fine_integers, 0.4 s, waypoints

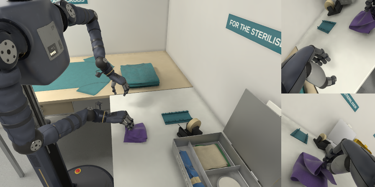R 389 58 922, 62 3 -78, 78 5 62, 0, tips 14 36 126, 21 51 126, 4 50 127, -12 47 122, -27 49 110. L 294 309 953, 0 0 -100, -99 16 0, 45, tips 15 -17 124, 21 -77 125, 4 -76 125, -12 -77 121, -28 -80 109. Base. Camera 496 -663 1611, -6 83 -56, 100 6 -1
38913,5794,92224,17812,18926,6512,0,1427,3591,12568,2105,5121,12589,419,4951,12651,-1230,4698,12191,-2706,4900,10965,29377,30911,95284,20377,-23897,54,4465,1524,-1686,12404,2057,-7666,12527,412,-7636,12479,-1245,-7733,12146,-2794,-7968,10949,0,0,0

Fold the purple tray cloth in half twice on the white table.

37970,5706,90626,17557,18649,6889,0,1565,4906,12171,2034,4333,12365,449,4504,12431,-1230,4694,12192,-2706,4895,10965,29412,30905,95259,20376,-23896,52,4447,1532,-1744,12403,2054,-7627,12524,415,-7594,12475,-1237,-7630,12141,-2789,-7986,10947,32,-1,-1
